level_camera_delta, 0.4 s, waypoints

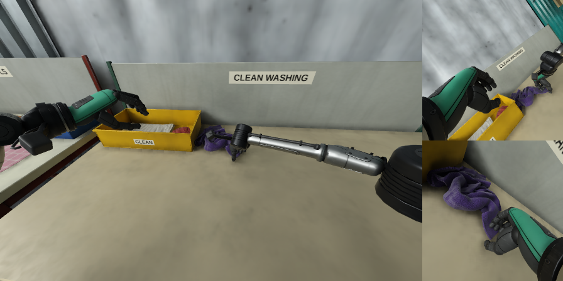R 96 416 482, 0 99 12, 24 -12 96, 33, tips 15 21 124, 21 70 125, 4 70 125, -12 69 121, -28 71 109. L -204 171 358, 47 69 55, -44 72 -53, 27, tips 15 -26 124, 21 -67 126, 4 -67 126, -12 -68 122, -28 -70 109. Base. Head 6 24. Camera 1254, -1 57 82, 100 2 0

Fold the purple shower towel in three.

R503505508514500497486t500508500i500492500m500493501r500493500l501492500 L499500501500500500499t500501500i500500500m501500500r500500500l500500500 B500500500
